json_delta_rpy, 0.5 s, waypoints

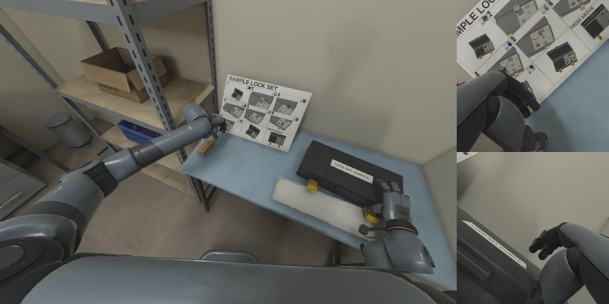R 374 -537 94, 64 -27 -72, 66 -28 70, 90, tips 18 -13 119, 28 93 125, 6 93 125, -13 41 67. L 662 71 100, 7 -4 -100, -84 53 -8, 34, tips 17 -22 123, 26 -72 125, 6 -72 124, -15 -72 121. Base. Camera 125 3 644, 61 3 -79, 4 -100 0

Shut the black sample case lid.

{"right": {"position": {"x": -9.9, "y": 7.5, "z": -1.9}, "rotation": {"roll": -0.1, "pitch": -0.1, "yaw": 0.2}, "grip": 0.79, "thumb": {"thumb_x": -1.2, "thumb_y": 14.1, "thumb_z": 4.5}, "index": {"index_x": 0.2, "index_y": 0.2, "index_z": 0.0}, "middle": {"middle_x": 0.0, "middle_y": 0.2, "middle_z": 0.0}, "ring": {"ring_x": 0.0, "ring_y": 0.0, "ring_z": -0.1}}, "left": {"position": {"x": -0.1, "y": 0.2, "z": -0.5}, "rotation": {"roll": -0.3, "pitch": 0.0, "yaw": -0.3}, "grip": 0.36, "thumb": {"thumb_x": -0.1, "thumb_y": -0.1, "thumb_z": 0.0}, "index": {"index_x": -0.2, "index_y": -0.1, "index_z": 0.0}, "middle": {"middle_x": 0.0, "middle_y": 0.9, "middle_z": -0.1}, "ring": {"ring_x": 0.2, "ring_y": -0.1, "ring_z": 0.0}}, "base": {"forward": -0.1, "left": 0.0, "turn_left": 0.0}}
